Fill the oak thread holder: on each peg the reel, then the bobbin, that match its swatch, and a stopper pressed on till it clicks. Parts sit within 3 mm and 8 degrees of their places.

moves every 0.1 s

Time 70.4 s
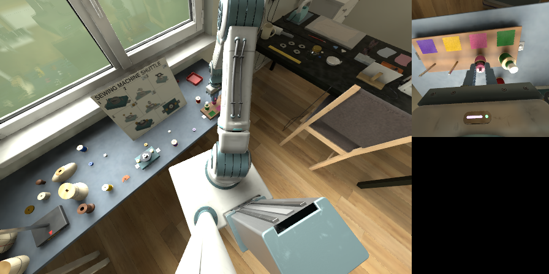C565 R509677399500600500427500432019e516545351

hold
R500500500
hold
R498493499
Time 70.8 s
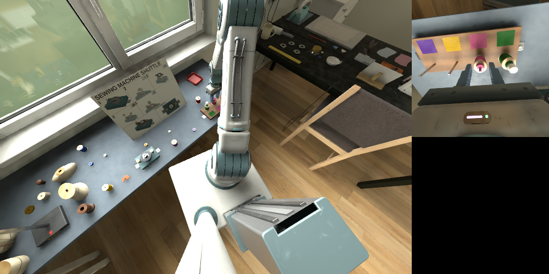C565 R509677399500600500427500432038e516545351

R494479497
R483473490
R467480481
R456490475
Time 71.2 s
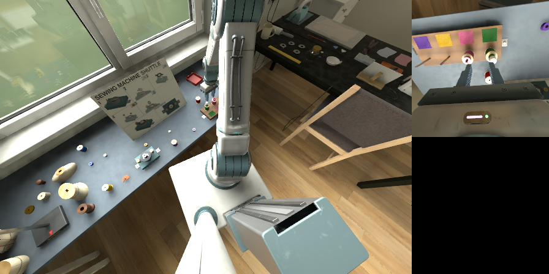C565 R499668393500600500427500432038e512538344

R452497474
R453501473
R453504473
R452504473
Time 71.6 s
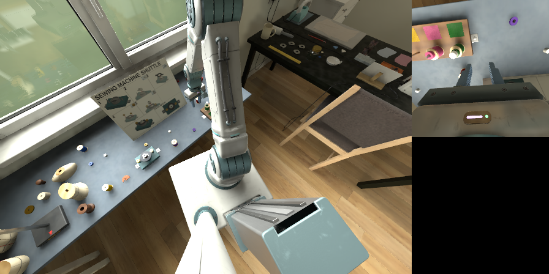C565 R479668381500600500427501432038e500535339

R452504473
R452504473
R452504473
R453504473
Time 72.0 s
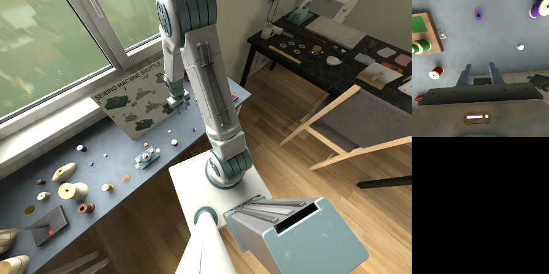C565 R458670369501600501427501432038e487536334

R453504473
R453504473
R452504473
R452504473
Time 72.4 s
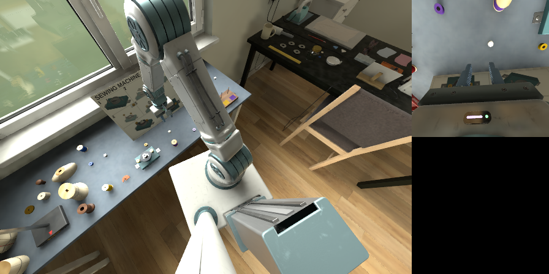C565 R438672358501600501427501432038e474538328

R453504473
R453504472499500501500
R453504472
R453504473
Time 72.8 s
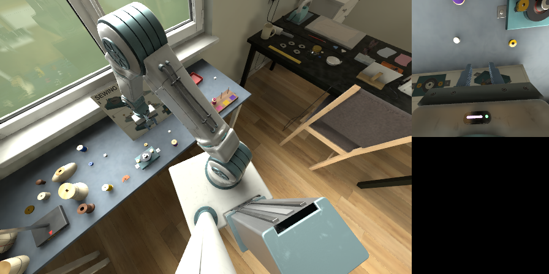C565 R418674346500600500427500432038e462542321

R453504473
R453504473
R453504473
R453503473
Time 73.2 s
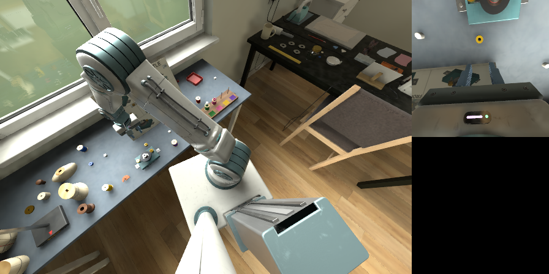C565 R397675334500600500427500432038e451548314

R453503473
R453504473
R454504473
R454504473
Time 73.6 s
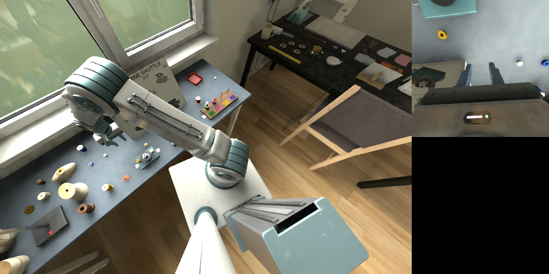C565 R377677322501600500427500432038e441557306

R453504473
R455504474
R460503477
R468502482
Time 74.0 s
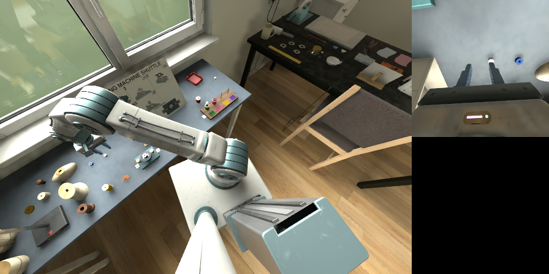C565 R359678311501600500427501432038e432570300

R477502487
R487501492
R495500497
hold
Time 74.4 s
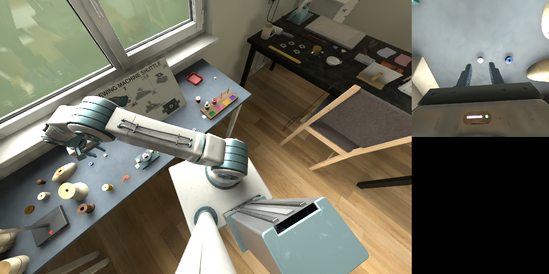C565 R354679308500600500427500432038e429576297

hold
R500511501
R500522502
R500527502
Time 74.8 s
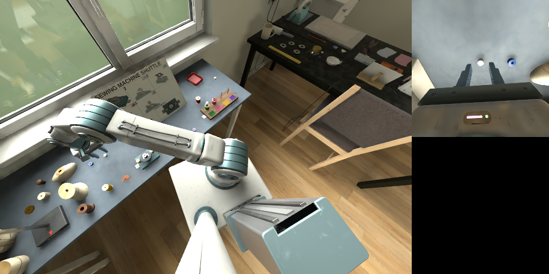C565 R354685309500600500427500432038e428579297

R500523501
R500516500
R500510500
R500505500
